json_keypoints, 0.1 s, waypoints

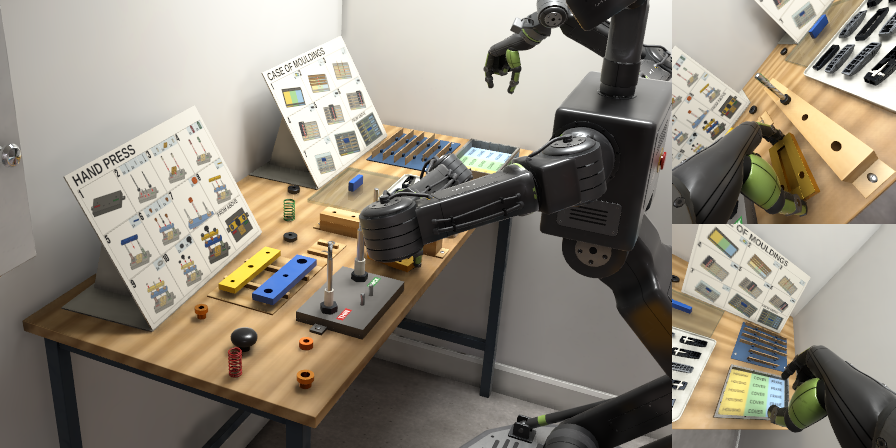R 343 -420 231, 0 1 -100, 94 -34 -1, 27, tips 15 18 125, 15 75 126, 7 44 74, -10 40 66, -21 39 60. L 378 125 19, 2 10 -99, -99 17 0, 90, tips 15 4 124, 24 -101 125, 6 -101 125, -10 -41 58, -21 -40 53. Base. Camera -184 1580 828, 39 -81 -43, -90 -44 2
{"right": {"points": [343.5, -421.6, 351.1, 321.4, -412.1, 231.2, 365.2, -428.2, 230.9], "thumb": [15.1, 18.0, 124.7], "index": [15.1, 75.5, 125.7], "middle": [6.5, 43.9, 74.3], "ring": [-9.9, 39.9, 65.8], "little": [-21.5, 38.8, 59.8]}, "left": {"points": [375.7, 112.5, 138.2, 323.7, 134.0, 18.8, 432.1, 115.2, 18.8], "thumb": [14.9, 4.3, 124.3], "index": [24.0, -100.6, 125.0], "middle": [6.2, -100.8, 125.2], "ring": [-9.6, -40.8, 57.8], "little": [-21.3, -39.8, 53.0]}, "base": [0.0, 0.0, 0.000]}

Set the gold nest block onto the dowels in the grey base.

{"right": {"points": [342.5, -422.2, 351.2, 320.6, -412.5, 231.2, 365.4, -428.5, 231.2], "thumb": [15.7, 17.9, 124.5], "index": [15.0, 75.8, 125.6], "middle": [5.7, 43.9, 73.7], "ring": [-10.1, 40.0, 65.1], "little": [-20.9, 38.8, 59.1]}, "left": {"points": [375.2, 111.9, 182.2, 331.2, 132.1, 62.5, 425.0, 115.7, 63.2], "thumb": [16.9, -40.5, 121.2], "index": [22.1, -76.5, 127.3], "middle": [6.4, -80.4, 125.2], "ring": [-10.6, -41.9, 56.3], "little": [-21.2, -40.5, 52.1]}, "base": [0.7, 0.0, 0.000]}
